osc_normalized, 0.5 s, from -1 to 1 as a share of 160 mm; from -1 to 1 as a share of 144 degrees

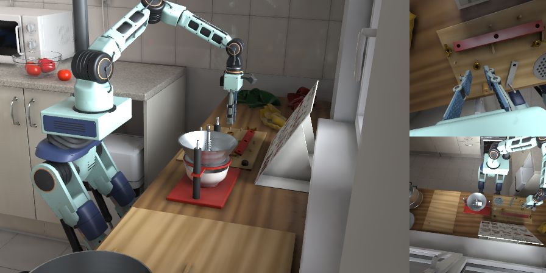R 453 340 85, 0 0 -100, 1 -100 0, 36. Base. Camera 794 -1444 663, -23 91 -34, 97 26 3

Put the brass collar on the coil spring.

[0.000, 0.023, -0.040, 0.000, 0.000, 0.000, 0.48, 0.000, 0.000, 0.000]
